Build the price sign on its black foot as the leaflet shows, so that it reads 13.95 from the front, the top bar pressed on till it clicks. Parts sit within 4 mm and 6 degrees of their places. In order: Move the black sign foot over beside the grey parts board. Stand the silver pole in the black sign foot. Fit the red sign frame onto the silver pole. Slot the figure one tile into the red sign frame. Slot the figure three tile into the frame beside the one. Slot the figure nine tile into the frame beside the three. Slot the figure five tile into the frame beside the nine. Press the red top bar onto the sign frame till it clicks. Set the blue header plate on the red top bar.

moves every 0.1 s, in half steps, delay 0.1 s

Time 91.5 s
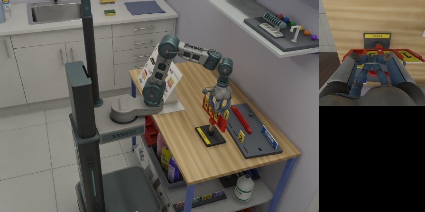C538 R589768596501600499542501591005t500488657i512500656m500512656r488500657e519686611

Rt500499500i501500500m500501500r499500500
Rt500497500i503500500m500503500r497500500
Rt500496500i504500500m500504500r496500500
hold
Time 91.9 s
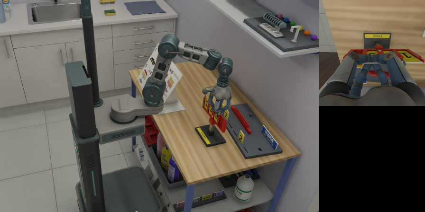C538 R589767596501600499542501591009t500486657i514500657m500515657r485500657e519686611

hold
Rt500498500
R501498498t500496500i503500500m500503500r496500500
R501484498i504500500m500504500
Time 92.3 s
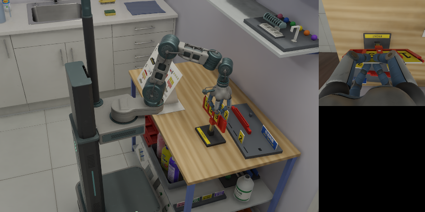C538 R589768596501600499542501591015t500483657i517500657m500517657r483500657e519686611

R500468500501502498500i503500501m500503501
R500460504499502491500t500498501i502500501
R503462510497500484500
R510466525498500476500t500499500m500501500
